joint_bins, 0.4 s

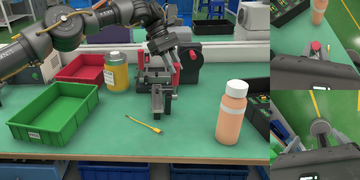R joints 153 -7 -120 103 -33 52 -149, 384 42 233, 0 0 -100, 0 -100 0, 110. L joints -56 128 16 27 -35 77 69, 581 718 193, 49 -30 -82, -55 -84 -2, 27. Torso joints 617. Camera 618 25 511, -23 83 -50, 97 23 -5

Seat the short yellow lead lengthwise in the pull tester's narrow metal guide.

128 128 129 129 128 128 128 255 134 127 124 135 131 125 131 127 128
